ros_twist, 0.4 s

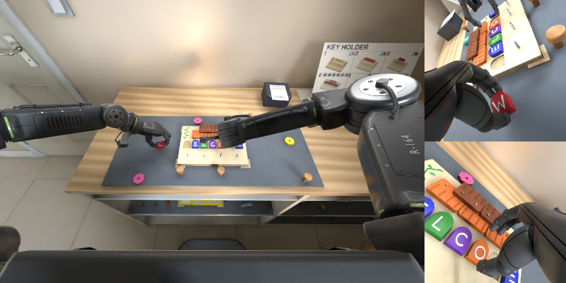R 503 -38 61, 5 1 -100, 100 -1 5, 48, tips 12 10 105, 20 68 105, 5 72 106, -9 35 53, -18 33 49. L 485 205 54, -1 2 -100, -38 93 2, 31, tips 12 -18 104, 20 -61 105, 5 -62 105, -8 -34 50, -18 -33 45. Base. Head 0 54. Camera 127 1 565, 59 0 -81, 0 -100 0

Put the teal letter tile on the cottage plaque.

right_twist: {linear: {x: 0.150, y: -0.058, z: 0.015}, angular: {x: -0.06, y: 0.13, z: 1.39}}
right_gripper: {position: 0.045}
right_thumb: {thumb_x: 0.000, thumb_y: 0.000, thumb_z: 0.000}
right_index: {index_x: 0.000, index_y: 0.000, index_z: 0.000}
right_middle: {middle_x: 0.002, middle_y: -0.010, middle_z: -0.002}
right_ring: {ring_x: 0.000, ring_y: 0.000, ring_z: 0.000}
right_little: {little_x: 0.002, little_y: 0.002, little_z: 0.003}
left_twist: {linear: {x: 0.012, y: -0.071, z: 0.002}, angular: {x: -0.01, y: -0.01, z: 0.84}}
left_gripper: {position: 0.016}
left_thumb: {thumb_x: 0.000, thumb_y: 0.000, thumb_z: 0.000}
left_index: {index_x: 0.000, index_y: 0.000, index_z: 0.000}
left_middle: {middle_x: 0.000, middle_y: 0.000, middle_z: 0.000}
left_ring: {ring_x: 0.000, ring_y: -0.002, ring_z: -0.008}
left_little: {little_x: -0.001, little_y: -0.003, little_z: -0.002}
cmd_vel: {linear: {x: 0.000, y: 0.000}, angular: {z: 0.000}}
head: {pan: 0.00, tilt: 0.00}
